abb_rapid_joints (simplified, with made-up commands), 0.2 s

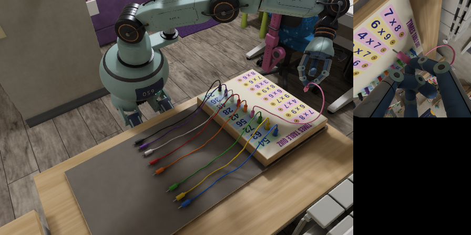R joints -46 60 29 -52 96 105, 566 340 169, 36 -61 -70, 39 -59 71, 12, tips 0 29 103, 6 0 143, -7 -1 143. Torso joints 120. Base. Camera 948 -387 780, -61 34 -72, 54 84 -7
MoveAbsJ [-45.8,60.3,28.9,-51.9,95.9,104.6], v10, fine, tool0;
g_MoveTo 11.9;
Set_thumb [0.0,28.9,102.6];
Set_index [5.9,0.1,143.1];
Set_middle [-7.0,-0.7,142.7];
Set_torso [120.2];
Set_base [0.0,0.0,0.0];

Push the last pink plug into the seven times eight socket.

MoveAbsJ [-44.1,60.9,34.9,-52.4,90.0,110.9], v300, fine, tool0;
g_MoveTo 8.7;
Set_thumb [0.0,28.4,101.9];
Set_index [-3.8,-0.2,138.4];
Set_middle [3.7,-2.3,136.7];
Set_base [-0.1,-0.1,0.0];
